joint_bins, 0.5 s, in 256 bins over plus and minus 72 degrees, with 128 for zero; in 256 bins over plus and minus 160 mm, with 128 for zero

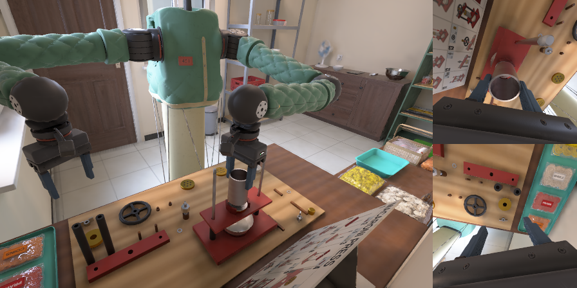R joints 87 72 -91 109 88 -87 -1, 704 -473 224, 0 0 -100, 63 -78 -1, 75. L joints 77 19 -78 90 77 -97 3, 804 -71 207, 0 -1 -100, -92 -40 0, 55. Torso joints 728. Base. Camera 1212 -306 571, -81 33 -49, 36 93 3

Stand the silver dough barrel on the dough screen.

115 125 125 124 119 141 132 175 128 128 128 128 128 128 128 105 128 128 128 128
